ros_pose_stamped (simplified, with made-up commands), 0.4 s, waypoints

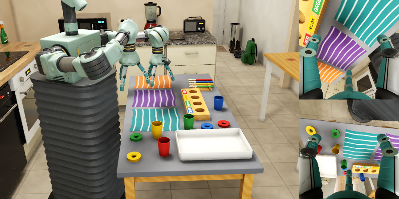R 379 -65 249, 0 0 -100, 0 100 0, 142, tips 0 -82 147, 71 41 147, -71 41 147. L 402 211 169, 0 0 -100, 0 -100 0, 142, tips 0 82 147, 71 -41 147, -71 -41 147. Base. Camera 997 -1219 739, -38 83 -41, 92 40 -3
right_pose: {position: {x: 0.3792, y: -0.0652, z: 0.2488}, orientation: {x: -0.001, y: -1.000, z: 0.001, w: 0.002}}
right_gripper: {position: 0.1421}
right_thumb: {thumb_x: 0.0000, thumb_y: -0.0818, thumb_z: 0.1467}
right_index: {index_x: 0.0707, index_y: 0.0408, index_z: 0.1467}
right_middle: {middle_x: -0.0707, middle_y: 0.0408, middle_z: 0.1467}
left_pose: {position: {x: 0.4019, y: 0.2108, z: 0.1689}, orientation: {x: 1.000, y: 0.000, z: -0.002, w: 0.001}}
left_gripper: {position: 0.1421}
left_thumb: {thumb_x: 0.0000, thumb_y: 0.0820, thumb_z: 0.1466}
left_index: {index_x: 0.0711, index_y: -0.0410, index_z: 0.1465}
left_middle: {middle_x: -0.0711, middle_y: -0.0410, middle_z: 0.1465}
base: {forward: 0.0000, left: 0.0000, turn_left: 0.000}

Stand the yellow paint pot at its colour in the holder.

right_pose: {position: {x: 0.3778, y: -0.0651, z: 0.2495}, orientation: {x: 0.000, y: -1.000, z: 0.000, w: 0.002}}
left_pose: {position: {x: 0.4006, y: 0.2112, z: 0.1696}, orientation: {x: 1.000, y: 0.000, z: -0.002, w: 0.000}}
base: {forward: 0.0542, left: -0.0970, turn_left: -0.177}
